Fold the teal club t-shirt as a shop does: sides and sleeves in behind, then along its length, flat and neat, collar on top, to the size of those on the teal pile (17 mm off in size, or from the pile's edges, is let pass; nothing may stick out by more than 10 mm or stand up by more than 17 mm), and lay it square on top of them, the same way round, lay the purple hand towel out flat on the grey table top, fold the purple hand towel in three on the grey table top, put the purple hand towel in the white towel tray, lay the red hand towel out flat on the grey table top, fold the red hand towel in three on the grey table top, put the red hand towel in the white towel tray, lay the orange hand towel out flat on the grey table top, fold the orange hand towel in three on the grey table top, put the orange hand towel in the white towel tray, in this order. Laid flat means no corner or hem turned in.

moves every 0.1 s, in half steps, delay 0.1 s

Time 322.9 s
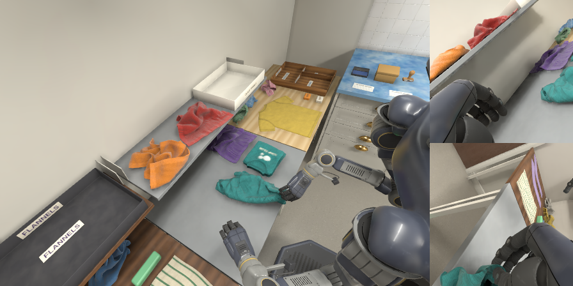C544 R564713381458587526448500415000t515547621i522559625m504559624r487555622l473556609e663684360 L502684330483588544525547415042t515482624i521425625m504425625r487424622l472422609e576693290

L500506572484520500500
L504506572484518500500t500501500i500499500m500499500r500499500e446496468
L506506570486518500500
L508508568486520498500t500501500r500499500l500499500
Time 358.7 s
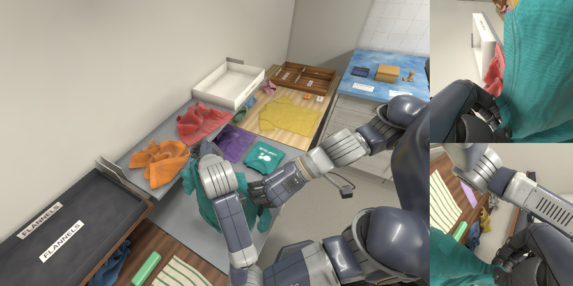C544 R520625332449575543435500424000t515547621i522559625m504559624r487555622l473556609e564650369 L476623361435567537451500413000t517457622i522442625m504444625r487448622l472446609e506650282

R480500466 L480498466
R454500430502502502500 L454500432
R448500418 L446502420
R452500424502502502500 L452502426e508500462
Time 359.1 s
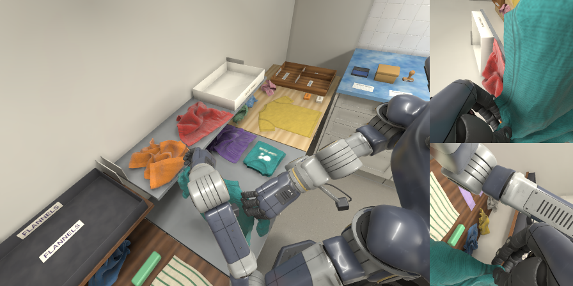C544 R511626321450574544434501425000t515547621i522559625m504559624r487555622l473556609e564646363 L468623350436567537451500413000t517457622i522442625m504444625r487448622l472446609e508651276

R458500436500502502500 L458502440
R464500448500502504500 L464502450
R470502456 L470502458
R474502462500502502500 L472504462
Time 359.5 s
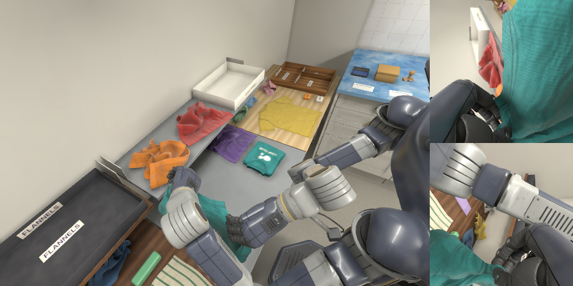C544 R502626309450573546433501426000t515547621i522559625m504559624r487555622l473556609e564641356 L459624337436567537451500413000t517457622i522442625m504444625r487448622l472446609e509650270

R478504466500502502500 L476506470
R482504472500502504500 L482506476
R488504484 L488506486
R496504494 L494508494
